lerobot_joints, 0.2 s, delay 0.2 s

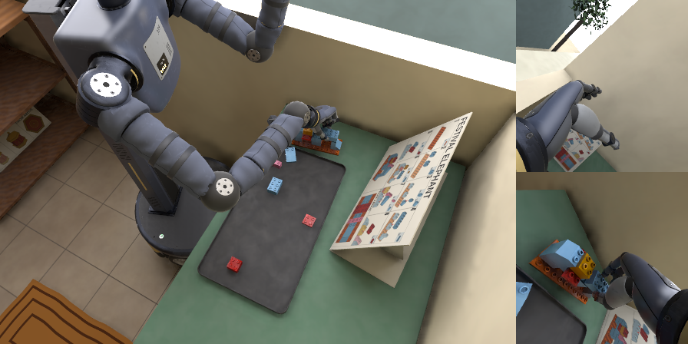R joints 60 25 -80 90 46 -44 -18, 591 8 855, 47 -9 -88, 18 98 0, 14, tips 15 26 124, 15 66 125, 7 45 63, -10 43 56, -22 42 51. L joints 58 -11 -2 109 25 -83 83, 600 9 1360, 30 -95 -1, -95 -30 5, 96, tips 15 12 123, 21 -106 124, 4 -106 125, -13 -107 122, -28 -104 102. Torso joints 707. Camera 520 -726 1785, -12 51 -85, 99 14 -5
{"right_j1.pos": 60.3, "right_j2.pos": 25.4, "right_j3.pos": -79.9, "right_j4.pos": 90.4, "right_j5.pos": 46.2, "right_j6.pos": -43.8, "right_j7.pos": -18.2, "right_grip.pos": 15, "right_thumb_x.pos": 14.9, "right_thumb_y.pos": 26.2, "right_thumb_z.pos": 123.9, "right_index_x.pos": 14.8, "right_index_y.pos": 66.0, "right_index_z.pos": 125.1, "right_middle_x.pos": 6.8, "right_middle_y.pos": 45.3, "right_middle_z.pos": 62.8, "right_ring_x.pos": -10.1, "right_ring_y.pos": 43.5, "right_ring_z.pos": 55.7, "right_little_x.pos": -21.8, "right_little_y.pos": 41.8, "right_little_z.pos": 50.5, "left_j1.pos": 58.2, "left_j2.pos": -11.3, "left_j3.pos": -2.4, "left_j4.pos": 109.2, "left_j5.pos": 24.8, "left_j6.pos": -82.7, "left_j7.pos": 83.3, "left_grip.pos": 100, "left_thumb_x.pos": 15.1, "left_thumb_y.pos": 12.0, "left_thumb_z.pos": 123.1, "left_index_x.pos": 21.1, "left_index_y.pos": -105.7, "left_index_z.pos": 124.2, "left_middle_x.pos": 4.0, "left_middle_y.pos": -106.2, "left_middle_z.pos": 125.3, "left_ring_x.pos": -12.6, "left_ring_y.pos": -106.9, "left_ring_z.pos": 121.6, "left_little_x.pos": -28.2, "left_little_y.pos": -104.4, "left_little_z.pos": 102.2, "t1.pos": 706.7}

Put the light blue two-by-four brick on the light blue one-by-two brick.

{"right_j1.pos": 59.7, "right_j2.pos": 24.9, "right_j3.pos": -80.2, "right_j4.pos": 88.9, "right_j5.pos": 46.2, "right_j6.pos": -42.6, "right_j7.pos": -18.9, "right_grip.pos": 1, "right_thumb_x.pos": 18.8, "right_thumb_y.pos": 57.8, "right_thumb_z.pos": 111.3, "right_index_x.pos": 20.9, "right_index_y.pos": 35.5, "right_index_z.pos": 112.5, "right_middle_x.pos": 6.8, "right_middle_y.pos": 45.0, "right_middle_z.pos": 62.7, "right_ring_x.pos": -10.4, "right_ring_y.pos": 42.9, "right_ring_z.pos": 56.0, "right_little_x.pos": -21.4, "right_little_y.pos": 41.8, "right_little_z.pos": 50.5, "left_j1.pos": 58.2, "left_j2.pos": -11.2, "left_j3.pos": -2.3, "left_j4.pos": 108.8, "left_j5.pos": 24.9, "left_j6.pos": -82.5, "left_j7.pos": 83.2, "left_grip.pos": 100, "left_thumb_x.pos": 15.1, "left_thumb_y.pos": 12.0, "left_thumb_z.pos": 123.1, "left_index_x.pos": 21.1, "left_index_y.pos": -105.7, "left_index_z.pos": 124.2, "left_middle_x.pos": 4.0, "left_middle_y.pos": -106.2, "left_middle_z.pos": 125.3, "left_ring_x.pos": -12.6, "left_ring_y.pos": -106.9, "left_ring_z.pos": 121.6, "left_little_x.pos": -28.2, "left_little_y.pos": -104.4, "left_little_z.pos": 102.2, "t1.pos": 706.5}
